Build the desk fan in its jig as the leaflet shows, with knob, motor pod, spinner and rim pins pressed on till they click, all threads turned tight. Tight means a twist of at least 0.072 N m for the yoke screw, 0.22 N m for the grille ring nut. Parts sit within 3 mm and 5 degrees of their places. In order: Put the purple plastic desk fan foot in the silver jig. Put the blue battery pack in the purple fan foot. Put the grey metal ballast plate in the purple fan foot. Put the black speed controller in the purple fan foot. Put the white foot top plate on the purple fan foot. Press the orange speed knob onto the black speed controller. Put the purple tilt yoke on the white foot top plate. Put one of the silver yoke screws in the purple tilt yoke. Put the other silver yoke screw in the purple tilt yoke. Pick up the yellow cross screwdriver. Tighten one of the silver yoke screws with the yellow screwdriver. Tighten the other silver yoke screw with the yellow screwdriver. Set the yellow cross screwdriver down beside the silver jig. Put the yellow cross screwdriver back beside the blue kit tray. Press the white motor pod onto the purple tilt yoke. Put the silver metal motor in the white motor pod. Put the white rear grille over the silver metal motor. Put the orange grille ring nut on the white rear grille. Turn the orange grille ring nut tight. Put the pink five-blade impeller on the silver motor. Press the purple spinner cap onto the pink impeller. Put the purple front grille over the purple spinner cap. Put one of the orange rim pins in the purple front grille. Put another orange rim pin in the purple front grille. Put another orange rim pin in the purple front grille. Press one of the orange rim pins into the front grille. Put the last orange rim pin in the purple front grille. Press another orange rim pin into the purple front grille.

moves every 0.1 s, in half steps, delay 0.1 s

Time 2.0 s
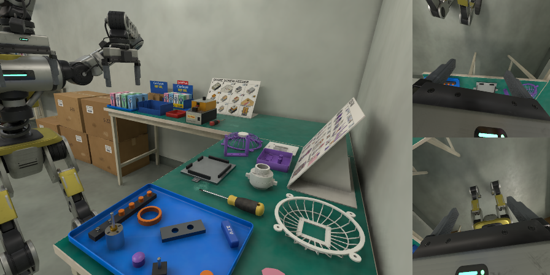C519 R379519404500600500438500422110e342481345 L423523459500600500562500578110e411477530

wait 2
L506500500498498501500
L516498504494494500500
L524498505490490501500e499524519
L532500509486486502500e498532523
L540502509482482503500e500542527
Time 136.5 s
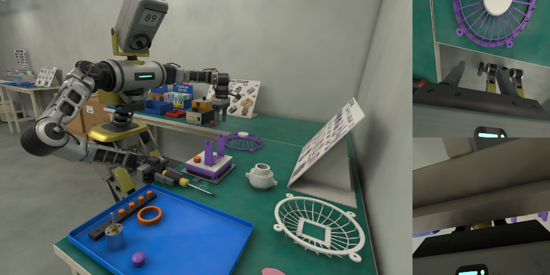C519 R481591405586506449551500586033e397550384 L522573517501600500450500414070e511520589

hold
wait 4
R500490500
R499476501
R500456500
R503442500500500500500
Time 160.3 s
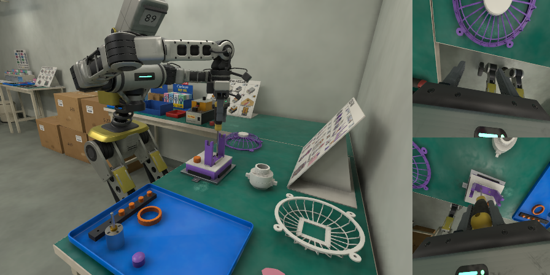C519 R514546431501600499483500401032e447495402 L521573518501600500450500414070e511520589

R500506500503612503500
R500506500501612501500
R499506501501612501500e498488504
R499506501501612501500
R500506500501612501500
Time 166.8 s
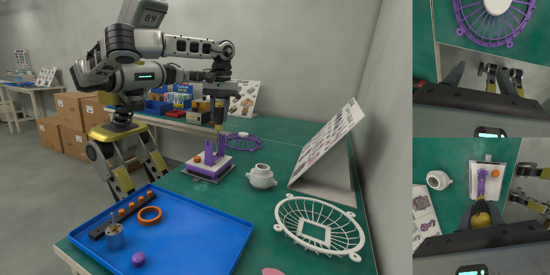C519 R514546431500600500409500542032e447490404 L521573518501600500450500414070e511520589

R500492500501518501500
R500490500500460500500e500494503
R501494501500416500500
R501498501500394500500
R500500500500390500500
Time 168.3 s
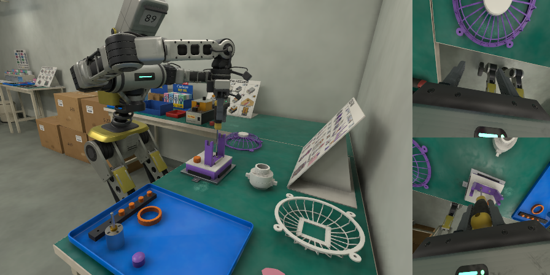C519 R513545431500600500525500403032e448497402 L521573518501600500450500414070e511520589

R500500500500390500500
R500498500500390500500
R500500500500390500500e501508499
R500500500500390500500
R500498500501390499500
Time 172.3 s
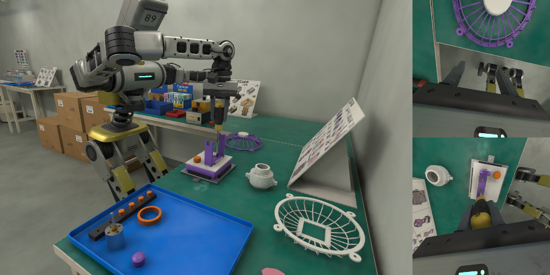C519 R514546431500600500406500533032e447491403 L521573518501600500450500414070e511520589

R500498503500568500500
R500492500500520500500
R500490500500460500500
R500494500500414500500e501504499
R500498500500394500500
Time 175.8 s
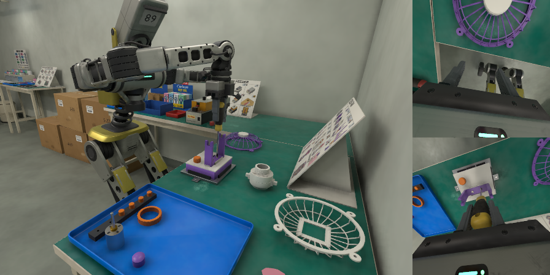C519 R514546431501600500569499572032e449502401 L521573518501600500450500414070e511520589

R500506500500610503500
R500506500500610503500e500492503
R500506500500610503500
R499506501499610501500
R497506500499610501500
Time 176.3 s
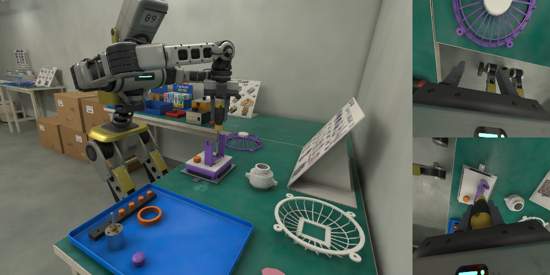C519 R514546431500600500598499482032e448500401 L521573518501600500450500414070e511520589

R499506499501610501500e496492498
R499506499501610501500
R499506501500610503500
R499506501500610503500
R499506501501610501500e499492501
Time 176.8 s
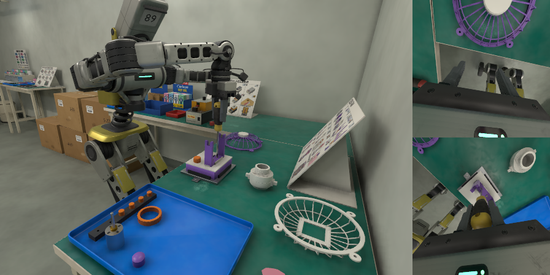C519 R514546431501600500539499408032e448499401 L522573518501600500450500414070e511520589

R499506501501610501500
R499506501501610501500
R500506500501608501500e501490504
R500506500501594501500
R500506500501580501500
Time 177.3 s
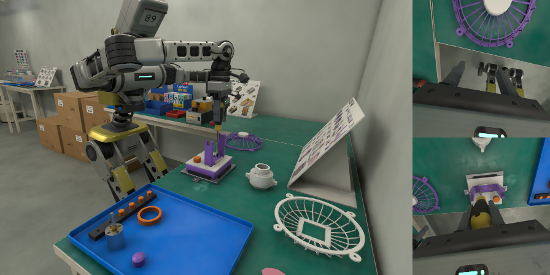C519 R514546431501600500448500415032e447496402 L521573518501600500450500414070e511520589

R500506503501574501500
R500506503501574501500
R500506503501574501500e500490503
R500506500501570501500
R500506500501544501500
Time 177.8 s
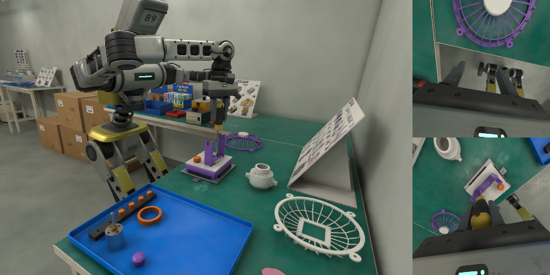C519 R514546431500600500407500463032e447494402 L521573518501600500450500414070e511520589

R500506500501518501500
hold
hold
R499504501501490501500
R499504501501478501500
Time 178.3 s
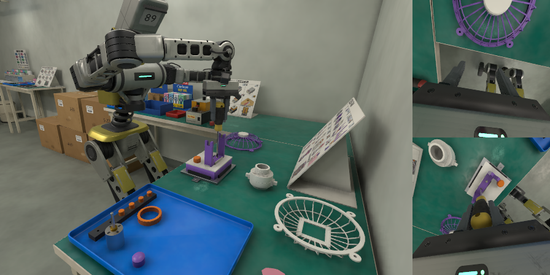C519 R514546431500600500406500467032e447494402 L521573518501600500450500414070e511520589

R499502501501482501500
R500498500
R500492500
R499488501
R499488501
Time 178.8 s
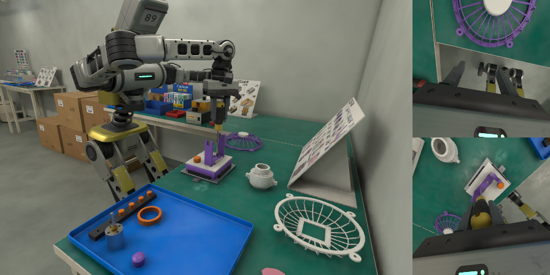C519 R513545431499600500409500460032e447494403 L522573517501600500450500414070e511520589

hold
hold
hold
R500494500
R499488499
R491490484
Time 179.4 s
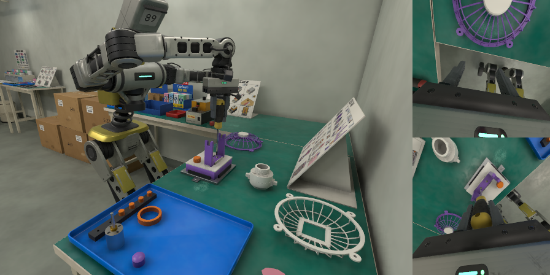C519 R513543431500600500408500460032e447493403 L522573517501600500450500414070e511520589

R484496468499500499500
R481500465
R485500473
R491500481
R495500488500492500500
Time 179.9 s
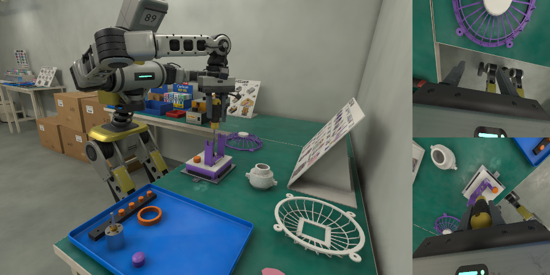C519 R510543424500600500408500460032e443494398 L522573517501600500450500414070e511520589

R497500494500458500500e494498497
R499500499500420500500
R500498500500402500500
R500500500500398500500
R500500500500398500500e501506499
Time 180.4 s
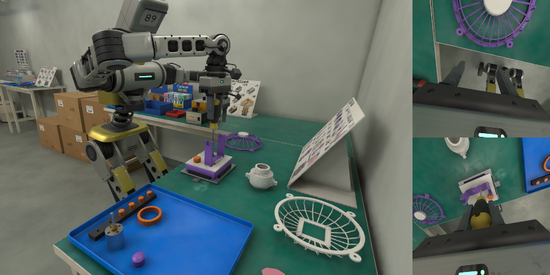C519 R509543423500600500454500411032e442496397 L522573517501600500450500414070e511520589

R500500500497398500500
R500498500499398499500
R499500501500396500500e501508499
R499500499500396500500
R500500500499398501500
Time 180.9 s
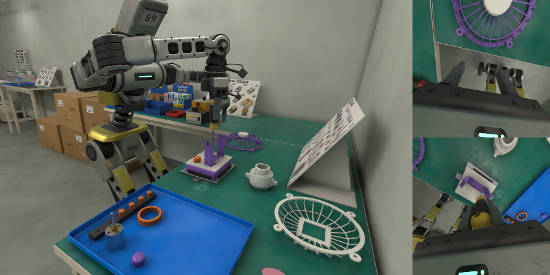C519 R509543423501600500545500411032e443497396 L521573517501600500450500414070e511520589

R500500500499398501500e504506502
R500500500500398500500
R500498500499398499500
R500500500500398500500e499504499
R500500500500396500500
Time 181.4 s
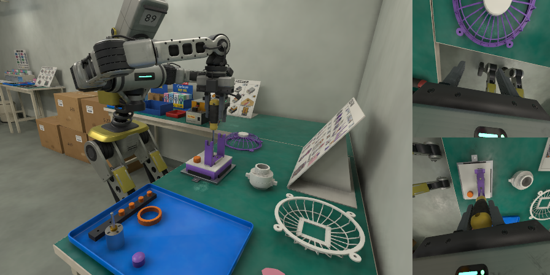C519 R509543423500600500599500484032e443499396 L522573517501600500450500414070e511520589

R501500499500396500500
R500500500500398500500
R501498501500398500500e500504500
R500498500499398499500
R500500500499404499500
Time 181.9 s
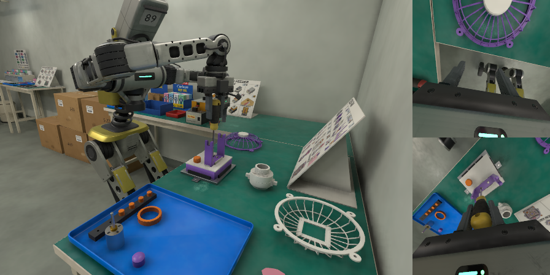C519 R509543423501600500571500571032e444501396 L522573518501600500450500414070e511520589

R500500500500438500500
hold
hold
R500500500500500500500
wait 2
R499506501
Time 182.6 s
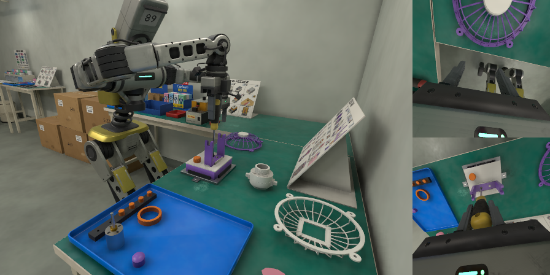C519 R509543423501600500549500587032e444502396 L522573517501600500450500414070e511520589

R499512501e499498499
R497512500
R500508500
R500508500
R500508500
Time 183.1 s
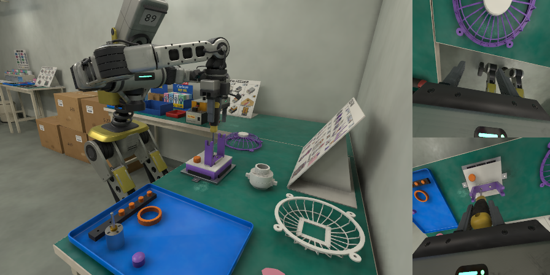C519 R509545423501600500549500587032e443502396 L521573518501600500450500414070e511520589

hold
hold
R501508499500544500500
R500508497500590500500
R499506499500608500500e496494498
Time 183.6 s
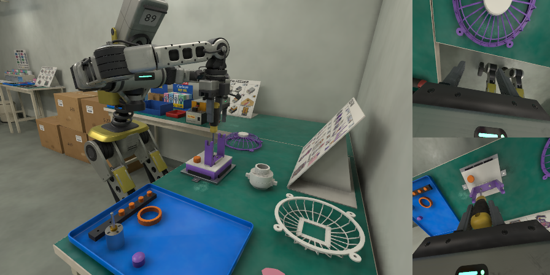C519 R509545423501600500573500568032e443503395 L521573518501600500450500414070e511520589

R499506499500610500500
R499506499501612501500
R499506499501612501500e501494501
R500506500501610501500
R499506501500610503500
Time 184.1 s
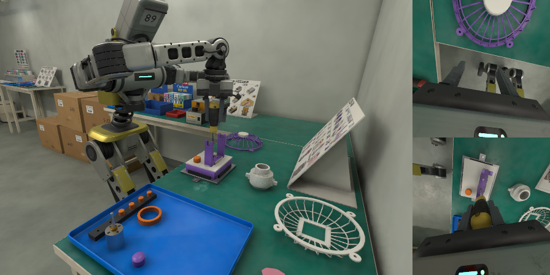C519 R509545423501600500597499474032e443501395 L521573518501600500450500414070e511520589

R499506501500612503500e499492501
R497506500501612501500
R497506500501610501500
R499506501501610501500e499494501
R499506501501612501500
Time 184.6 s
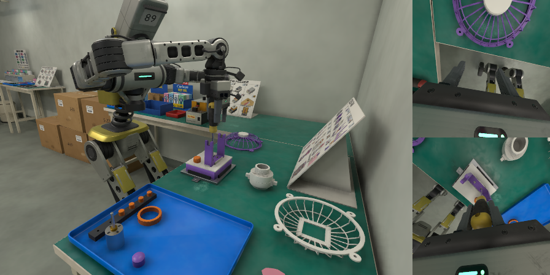C519 R509545423501600500529499404032e442499396 L521573518501600500450500414070e511520589

R499506501501612501500
R499506501501610501500e500492503
R500506503501610501500
R501506501501612501500
R500506500503612500500e500490503
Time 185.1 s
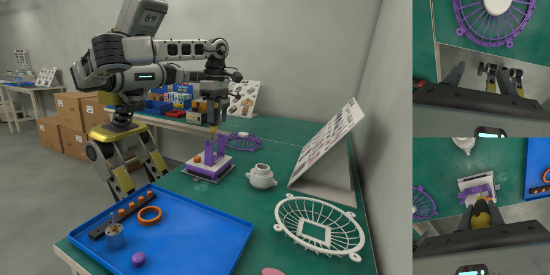C519 R509545423501600499434500425032e442496396 L521573518501600500450500414070e511520589

R500506500503610500500
R500506500503610500500
R501506501501610501500e497490503
R501506501501612501500
R501506501500612500500
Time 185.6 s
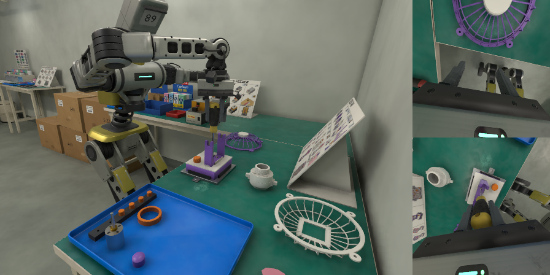C519 R509545423500600499401500516032e442493397 L521573518501600500450500414070e511520589

R500504500501604499500e497488503
R500498500501566499500
R500490500500518500500
R501490501500460500500
R499494501500414500500
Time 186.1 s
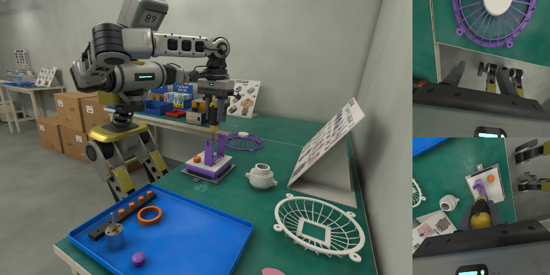C519 R509544423500600499414501550032e442492398 L522573518501600500450500414070e511520589

R500500500500394500500e502510496
R499500499500390500500
R499498501500390500500
R499500501500390500500e500510497
R500500500500390500500
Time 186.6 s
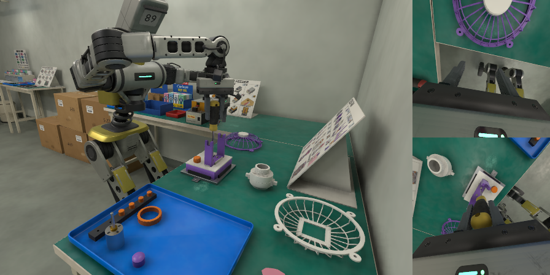C519 R509544423501600500411501455032e442495397 L521573517501600500450500414070e511520589

R500500500500390500500
R499500499499390501500e501508499
R499500499497388500500
R500498500500388500500
R500500500500390500500e500508497
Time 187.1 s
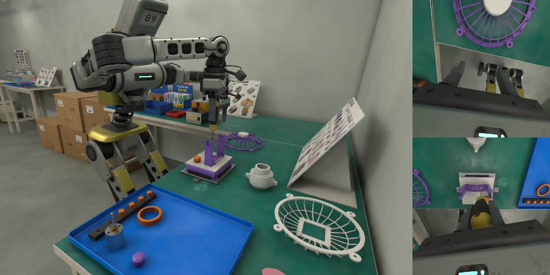C519 R509544423500600500492500400032e442498396 L522573518501600500450500414070e511520589

R500500500500390500500
R499500499500390500500
R500500497500390500500e503506500
R501500499499390499500
R501500501499390499500
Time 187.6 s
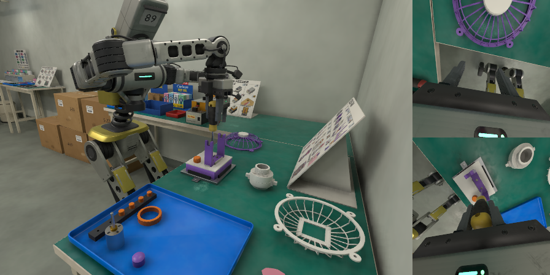C519 R509544423500600500580500441032e443500396 L522573517501600500450500414070e511520589

R500500500500390500500e503506500
R501500499500388500500
R501498499499388499500
R500500500499390499500e503506500
R500500500500390500500
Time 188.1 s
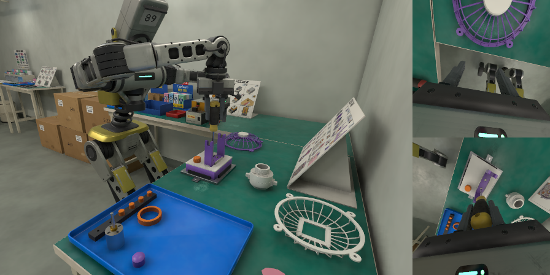C519 R509544423501600500593499537032e443502396 L522573517501600500450500414070e511520589

R500500500500390500500e500502500
R501500501499396499500
R501506501499434499500
R500514500
R500510500500496500500
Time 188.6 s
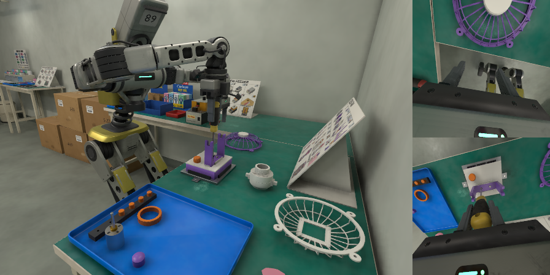C519 R509545423501600500547500588032e443503395 L521573518501600500450500414070e511520589

hold
hold
R500508500500546500500
R500508500500592500500e500496500
R499506499501610501500e496492498
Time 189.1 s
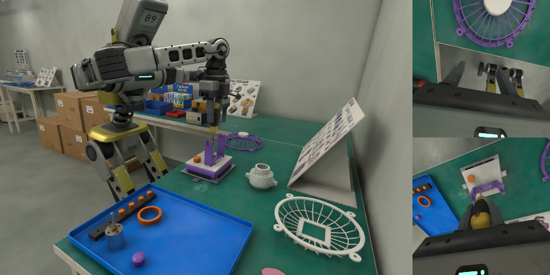C519 R509545423501600500572500570032e443503395 L521573518501600500450500414070e511520589

R499506499501612501500
R499506499501614501500
R499506499501614501500
R497506500501612501500e496492498
R499506501501612501500
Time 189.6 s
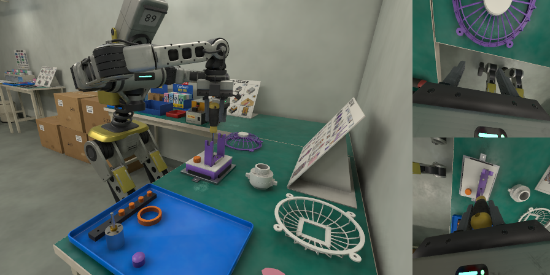C519 R509545423501600500597499476032e443501395 L521573518501600500450500414070e511520589

R499506501500612503500
R499506501501612501500
R499506501501612501500e499492501
R499506501501614501500
R500506500501614501500
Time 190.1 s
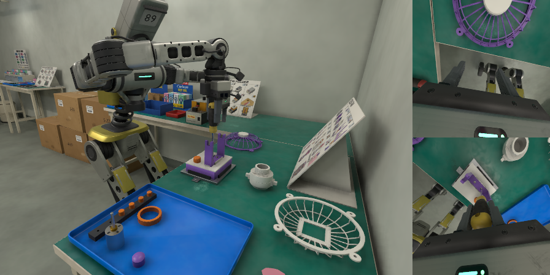C519 R509545423501600499530499405032e442499396 L521573518501600500450500414070e511520589

R500506500501612501500e499492501
R500506500503612500500
R499506501501612501500
R499506501501614501500e497488503
R500506500503614500500
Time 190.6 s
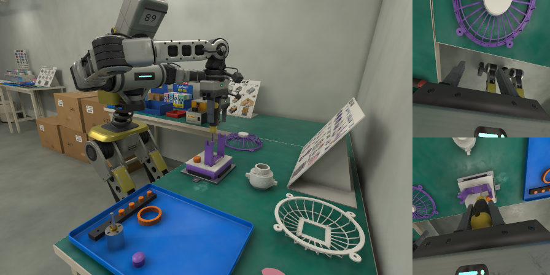C519 R509545423501600499435500424032e442497396 L521573518501600500450500414070e511520589

R500506500503612500500
R501506501501612501500
R501506501501612501500e501490504
R501506501500612500500
R500506500501612499500
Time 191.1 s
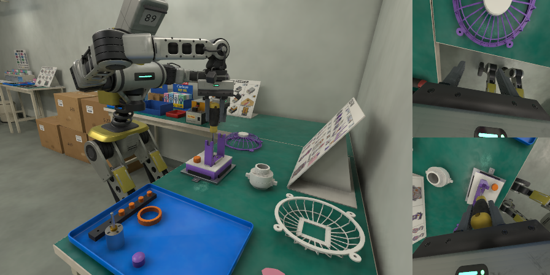C519 R509545423500600499401500516032e442494397 L521573518501600500450500414070e511520589

R500504500501606499500e496490501
R500498500503568500500
R500490500500520500500
R500490500500460500500
R500494500500414500500
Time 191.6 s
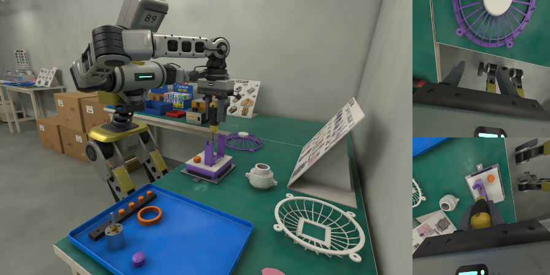C519 R509544423501600499414501550032e442493397 L521573518501600500450500414070e511520589

R500500500500394500500e500508497
R500500500500392500500
R499498501500390500500
R497500500500390500500e502510496
R499500499499390501500
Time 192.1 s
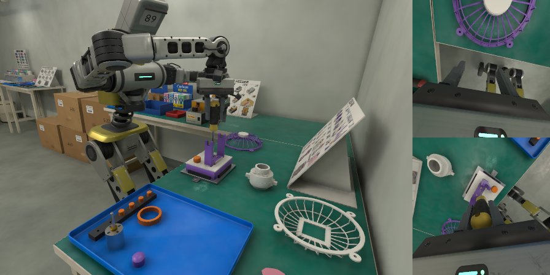C519 R509544423500600500411501455032e442496396 L522573517501600500450500414070e511520589

R500500500499390501500
R500500500500388500500e501508499
R500500500500388500500
R499498499499390499500
R500500500500390500500e501508499
